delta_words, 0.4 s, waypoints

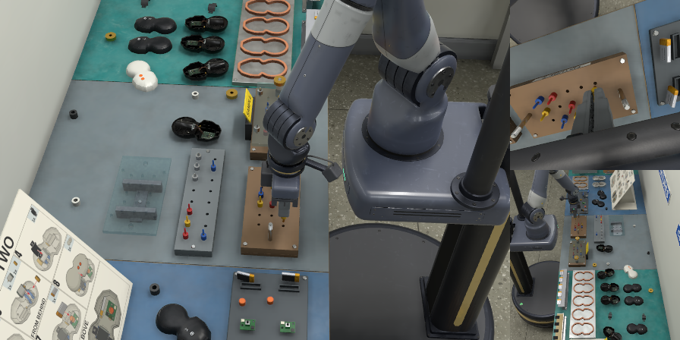R 59 1024 834, -1 100 0, -7 0 -100, 2. Base. Camera 1902, 0 74 67, 100 0 0

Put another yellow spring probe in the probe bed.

R right 1 down 5 tipaway 0 close 2 B500500500
